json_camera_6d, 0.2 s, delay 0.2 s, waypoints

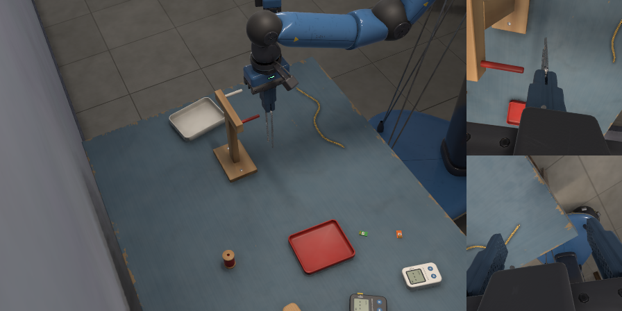R 113 -370 1608, 8 64 77, 0 -77 64, 94. L 84 -122 1347, 9 64 76, 91 -36 20, 1. Camera 1988, -8 -64 -77
{"right": {"position": [0.113, -0.370, 1.608], "rotation": [-0.996, 0.050, 0.068, 0.005, -0.770, 0.638], "gripper": 0.094}, "left": {"position": [0.084, -0.122, 1.347], "rotation": [-0.405, -0.676, 0.615, 0.910, -0.362, 0.201], "gripper": 0.001}}

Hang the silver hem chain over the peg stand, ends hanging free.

{"right": {"position": [0.113, -0.370, 1.608], "rotation": [-0.996, 0.050, 0.068, 0.005, -0.770, 0.638], "gripper": 0.094}, "left": {"position": [0.062, -0.114, 1.342], "rotation": [-0.393, -0.685, 0.613, 0.915, -0.355, 0.190], "gripper": 0.000}}
